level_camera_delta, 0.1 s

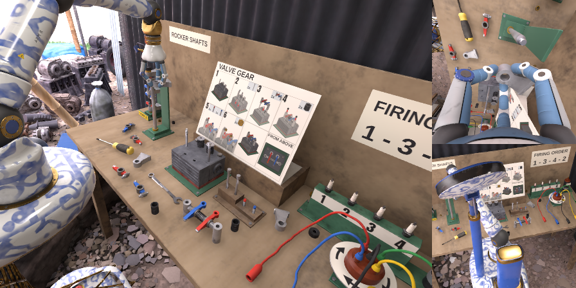R -219 334 947, 0 100 1, 88 -1 47, 26, tips 0 -20 146, 19 11 147, -18 10 147. Base. Camera 609, 4 54 84, 100 -7 0

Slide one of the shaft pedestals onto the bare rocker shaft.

R479474538500471500486t500512495i483490491m517491491
